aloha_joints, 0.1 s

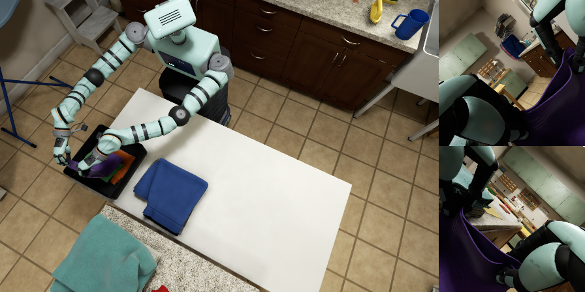R joints 81 36 -25 62 63 -59 26, 793 -156 1005, 43 20 -88, 84 26 47, 0, tips 13 33 104, 18 43 105, 3 40 105. L joints 101 14 -48 38 51 -47 46, 795 -60 1007, 44 -21 -87, -83 26 -49, 0, tips 13 -31 105, 18 -42 105, 3 -38 105. Torso joints 158. Base. Camera 799 556 2014, -34 -16 -93, -45 89 1
[1.762, 0.250, -0.840, 0.655, 0.886, -0.814, 0.808, 0.00, 0.013, -0.031, 0.105, 0.018, -0.042, 0.105, 0.003, -0.038, 0.105, 1.410, 0.633, -0.437, 1.086, 1.100, -1.026, 0.450, 0.00, 0.013, 0.033, 0.104, 0.018, 0.043, 0.105, 0.003, 0.040, 0.105, 0.158, 0.000, 0.000, 0.000]

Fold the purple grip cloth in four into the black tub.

[1.777, 0.204, -0.845, 0.527, 0.881, -0.696, 0.731, 0.00, 0.019, -0.072, 0.080, 0.014, -0.014, 0.088, 0.005, -0.025, 0.096, 1.411, 0.611, -0.439, 1.025, 1.081, -0.945, 0.385, 0.00, 0.019, 0.071, 0.080, 0.015, 0.017, 0.089, 0.005, 0.026, 0.096, 0.158, 0.000, 0.000, 0.000]
